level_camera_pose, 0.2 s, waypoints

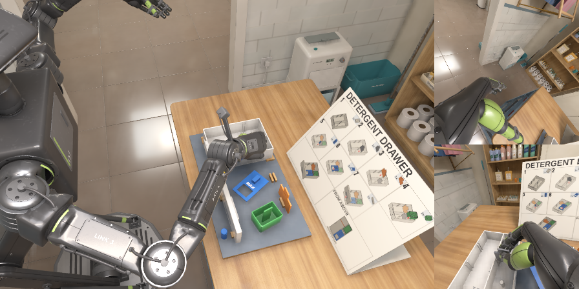R 92 783 657, -12 75 65, 98 -2 20, 0, tips 16 38 124, 24 52 125, 6 52 125, -10 43 56, -22 42 51. L -190 585 1062, 74 52 -42, -22 -40 -89, 96, tips 15 12 123, 21 -106 124, 4 -106 125, -13 -107 122, -28 -104 102. Base. Camera 892, 0 78 63, 100 0 0
R523696414488575565598498520000t500500500i500500500m500500500r500500500l500500500 L452646516574552458478460411096t500500500i500500500m500500500r500500500l500500500 B500500500

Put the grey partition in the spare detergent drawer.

R523697414t503515495i498493497m500493496l501499500
